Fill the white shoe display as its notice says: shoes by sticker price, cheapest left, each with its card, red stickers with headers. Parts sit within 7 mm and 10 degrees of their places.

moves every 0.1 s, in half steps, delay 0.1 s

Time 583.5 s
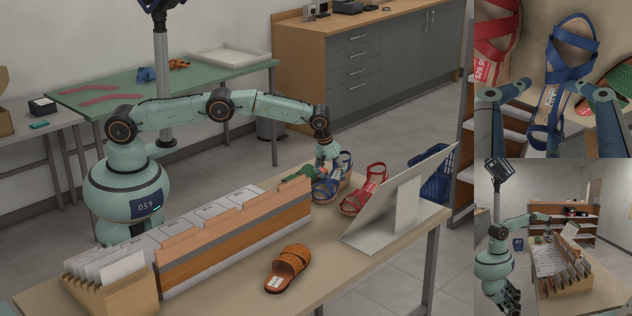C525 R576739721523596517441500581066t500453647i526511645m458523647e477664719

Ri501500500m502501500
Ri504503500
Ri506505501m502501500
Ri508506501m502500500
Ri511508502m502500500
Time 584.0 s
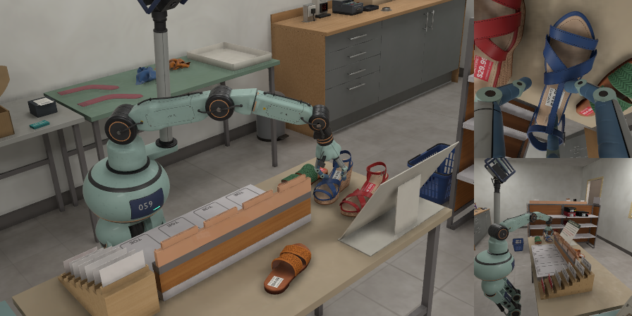C525 R577739721525595518441500580068t500453647i529514645m459524647e476663719

Rt500488500i524516502m490506500
Rt500477500i537523500m477514499
Rt500479500i537523497m477514499
Ri522513496m488506499
Ri501501500m498500500
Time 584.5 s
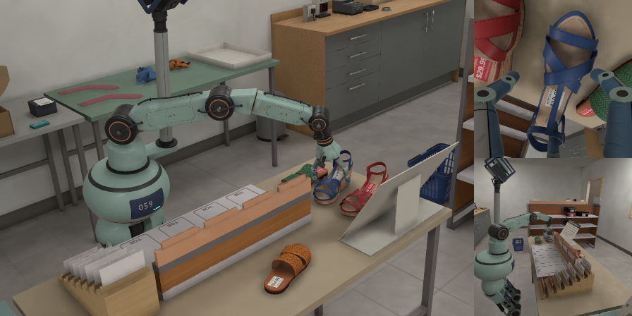C525 R577739721525595518441501580133t500430647i570540645m437537646e476663719

Ri493496502
Ri492495502
hold
R499482502
R499460502
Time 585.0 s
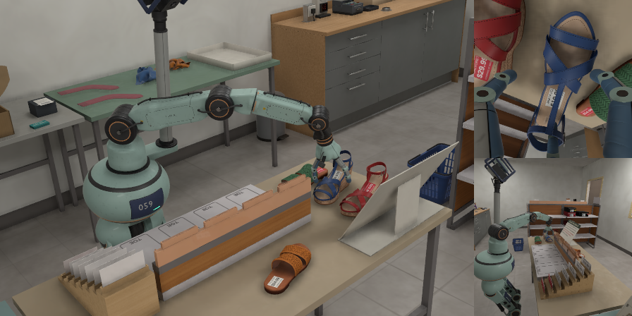C525 R577738721525595518441501580127t500429647i562536647m438536647e476662719

R497448503500498500500
R494448507501494498500
R483450514502482492500
R468456522502468486500
R467466521502470486500
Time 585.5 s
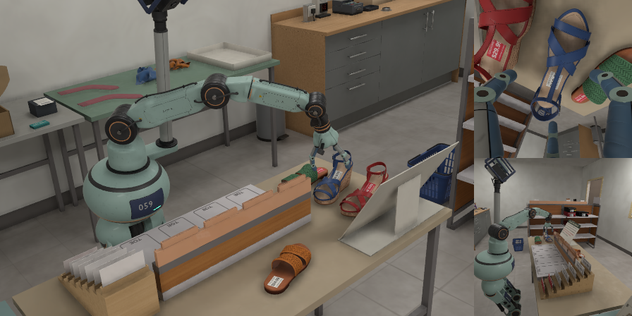C525 R574725724527594521433503574127t500429647i562536647m438536647e473652719

R474478517501478490500m501500500
R487490509500486494500
R497498503
hold
hold
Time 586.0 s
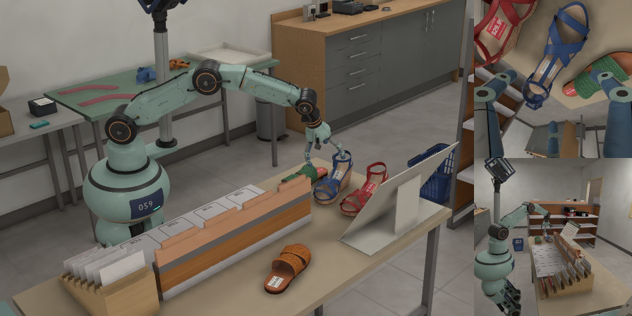C525 R569721727531592525423508563126t500429647i562536647m439536647e467639719

hold
R510526507502500501500
R522554517
R531572524
R530576526t500505500i495497500m505497500
R526574524t500511500i490494500m510494500
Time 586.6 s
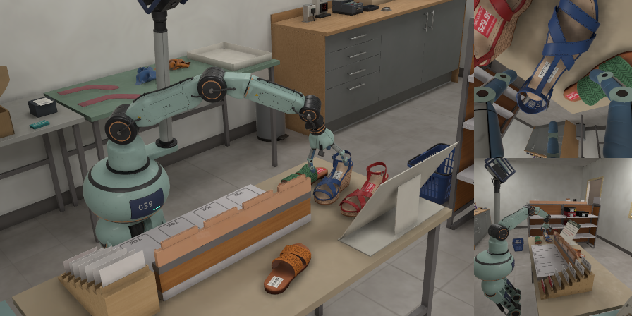C525 R574731730530592526423507563126t500429647i562536647m439536647e472648720

R523562521t500511500i490494500m510494500
R518548516i490494500m510494500
R514534510t500504500i489494500m510494500
R507518506500500500500t500504500i489494500m510494500
Rt500506500i490494500m510494500
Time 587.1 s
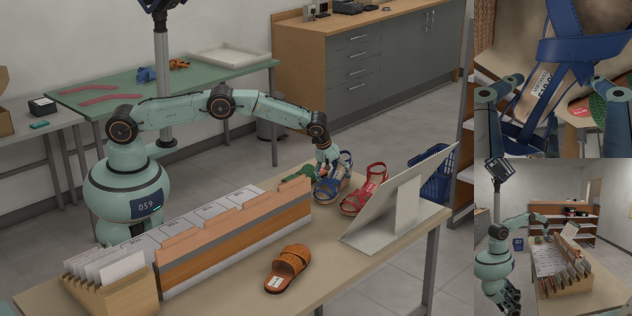C525 R579746735530592526423507563096t500442647i548527647m453527647e477664723

Rt500508500i490494500m510494500
Rt500509500i490494500m510494500
Rt500496500i490493500m510494500
Ri490492500m511494500
Ri490492500m511493500
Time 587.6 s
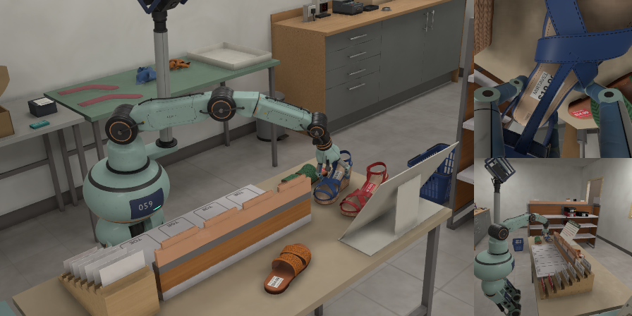C525 R579747735530592526423507564071t500447647i533521647m467519647e477665723

Ri500499500m511493500
Rm511493500
Rt500501500m512492499
R501500498t500507500i492494498m506495497
Rt500517499i480488493m513490491
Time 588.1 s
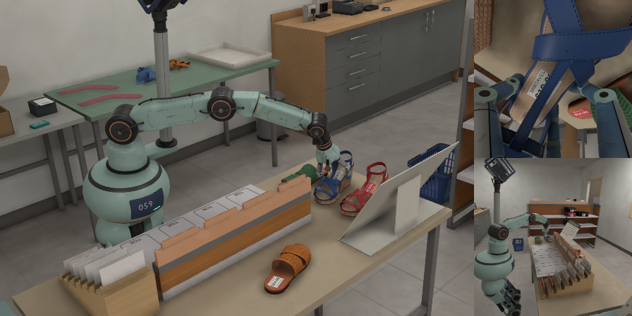C525 R579747735530592526423507563061t500441647i530518647m481513648e477665724

Rt500526497i472484487m521485484
Rt500526497i477485487m521484484
Rt500526497i486486491m517483487
Rt500525497i494486495m511482490
Ri496485495m508482491
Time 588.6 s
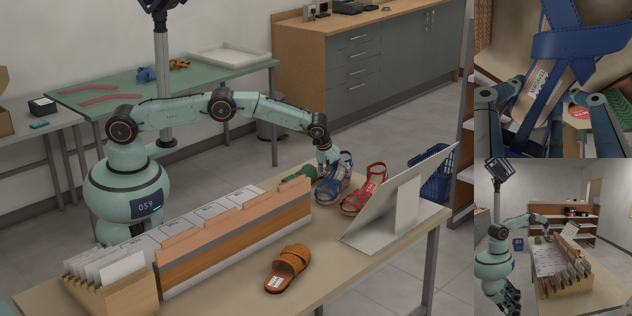C525 R579747735530592526423507564042t500445646i510513642m493513642e477666723

hold
R498494499i496484495m508481491
R495476496498502499500m507480492
R488456490498508499500
R465454477496520501500
R439460461491534502500m505479492
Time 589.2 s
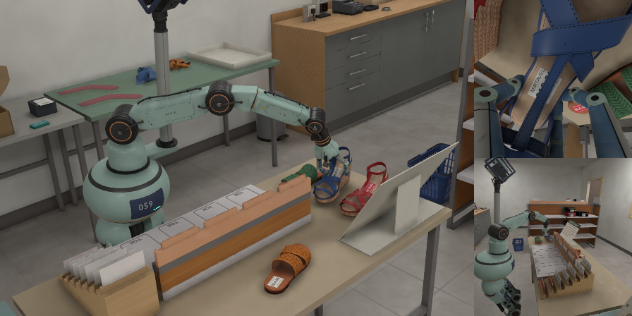C525 R577741734531592524426507567042t500445646i511513643m493513643e476659723

R415468448489544501500
R404474438492552500500i496484494m504479492
R400482435496554501500
R401486433499554502500i497484495m503479492
R401488431502552501500
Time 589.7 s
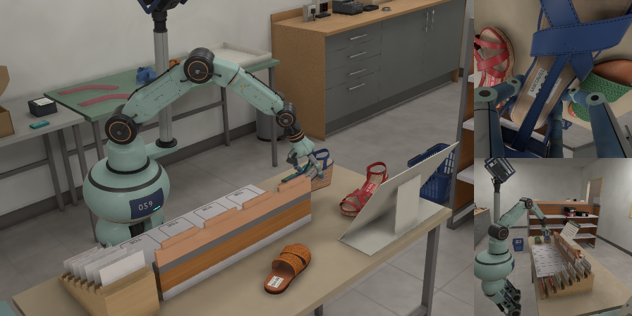C525 R553734717537593503463512592042t500444646i512512643m493513643e461628720

R401490431506552502500i498484495m502478492
R401490431510552503500
R402490429510552503500
R402490429509552505500i499484496m501478493
R404492428507552504500
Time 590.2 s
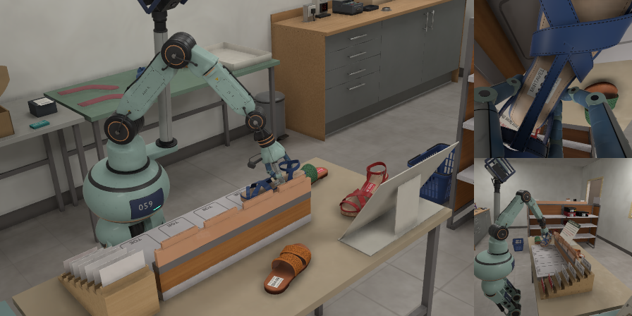C525 R526732698535593492512504599042t500444646i512512643m493512643e445612713

R407492427505554504500
R406492422503556505500i500484495
R407494420498556506500
R411500421494554505500i501483495m501479493
R420508426493552504500
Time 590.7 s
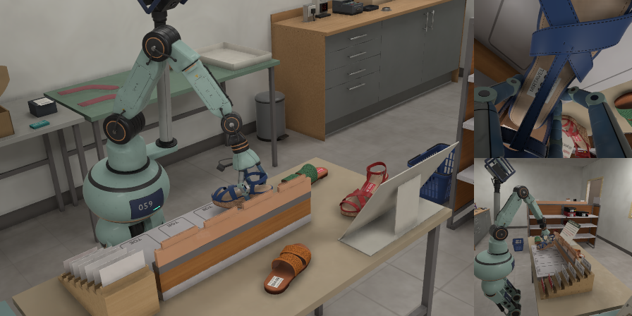C525 R497731675525594478563502578042t500443646i512511643m492512643e431604708

R435514437491544503500
R459522456493530504500
R482524478495514503500
R494514492498506501500
R499504498
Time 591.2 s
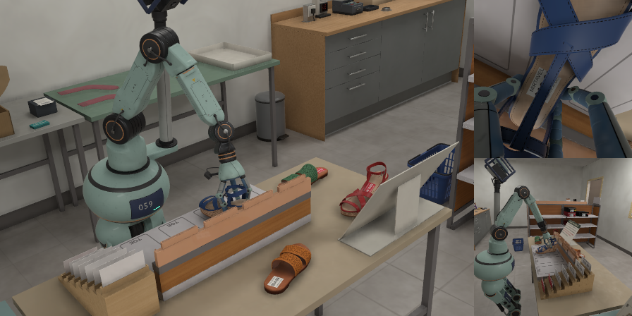C525 R487735666517593468579506561042t500443646i512511643m493512643e431605705

Rt500526497i501483496m500480494
R500500500499500502500
hold
hold
R501512502502502501500
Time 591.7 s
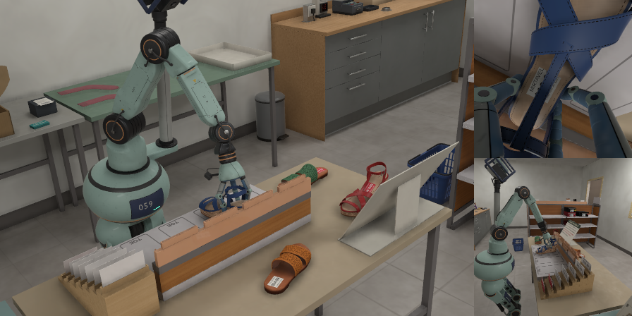C525 R487736665517593468580506560042t500443646i513511643m493512643e431605704

R503526503504502501500
R504526501504502501500
R504520501t500520498i499490497m502487496
R501512502502502501500t500507500i500497500m500496499
Rt500500501i502501501m499502500
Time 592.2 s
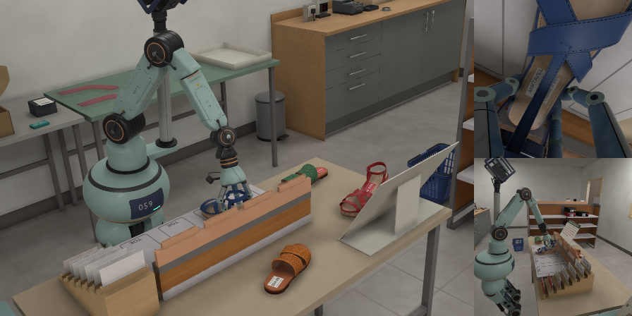C525 R487740666516594470580505559042t500442646i511510642m493511642e435608703

Rt500498501i504502502m497503501
Rt500496500i506503501m495503501
Rt500486500i531515503m471513503
Rt500475498i541521503m454521504
Rt500482500i537519502m458518503
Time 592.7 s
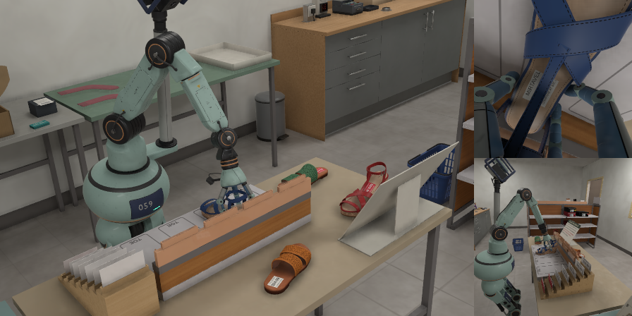C525 R487741666515594470581505559075t500429646i530519646m476519646e435609703

Rt500494500m474511500
Rt500505501i509504499
Rt500509501
Rt500509500
Rt500509500m499500499
Rt500506500
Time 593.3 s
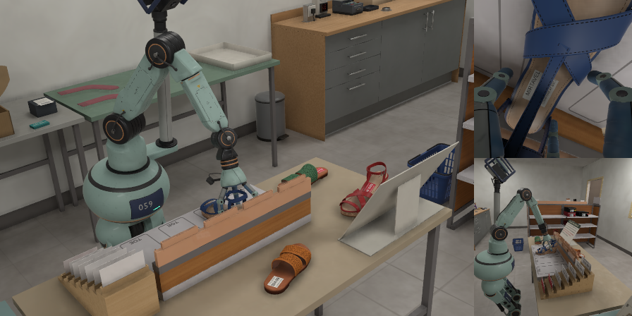C525 R487741666515594470581505559124t500425647i559534647m442534647e435609702

hold
R500496500m499500500
R496476507t500501500
R489452516499500502500
R481426528
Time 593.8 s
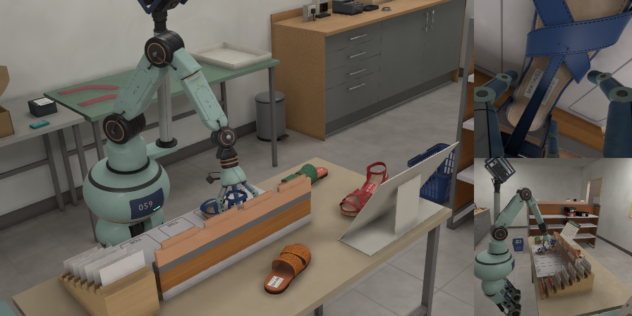C525 R487739667515594470581505559121t500431647i559534647m441534646e434607703

R477410537
R479410537
R486418540502498501500t500494500i506503500m495503500
R511444547504496501500t500488500i512507500m489507500
R539470559509492498500t500488500m490506500
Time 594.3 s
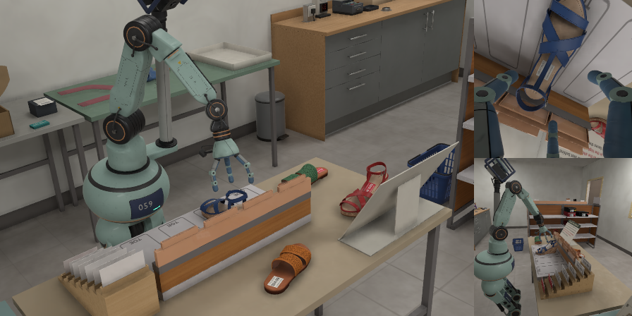C525 R482717676516594470580505559124t500430647i560535647m439535647e416595714

R566490572517486492500
R584502583522480488500
R592510585521476485500
R596514585517474484500
R598518585510474488500
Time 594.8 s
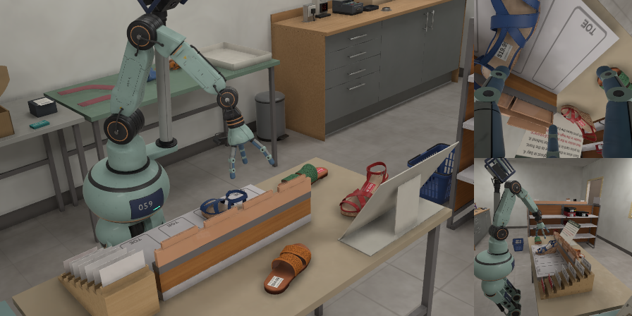C525 R500714696525596486571491570142t500418647i571541646m429541646e420596717

R597522583504474495500
R597524583501474498500
R598526583500476500500
R597530583503478503500
R595534580507478506500
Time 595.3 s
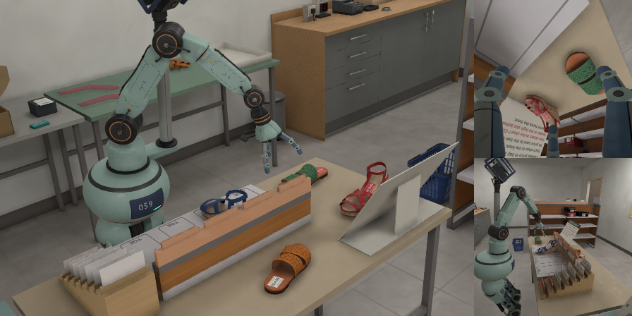C525 R527719719531595497552486584142t500418647i571541646m429541646e439606722

R585538571509482505500
R572540561508488500500
R549536539507492498500
R525528520
R508516507501498498500
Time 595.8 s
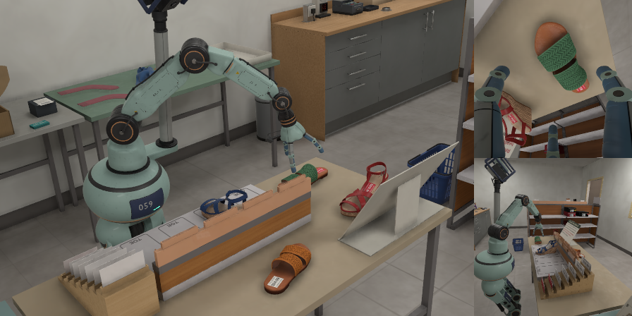C525 R547729737527596507540483590142t500418647i571541646m429541646e457622727

hold
hold
hold
hold
R504522501505500506500
R507544504509498511500
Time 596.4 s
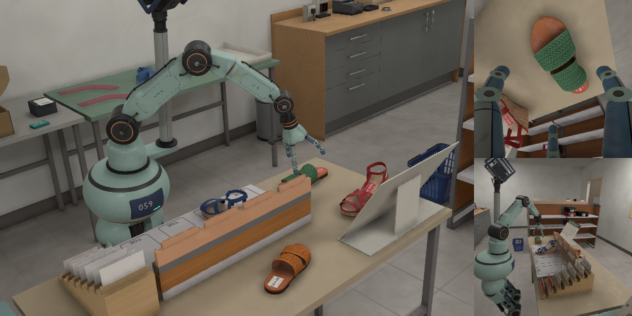C525 R548731738527596507539482590142t500418647i571541646m429541646e459624728

R510562507509498513500
R512568508507498511500t500505500i495497500m505497500
R512566510
R510558509501500502500t500504500m504498500
R507542506t500503500i498499500m502499500
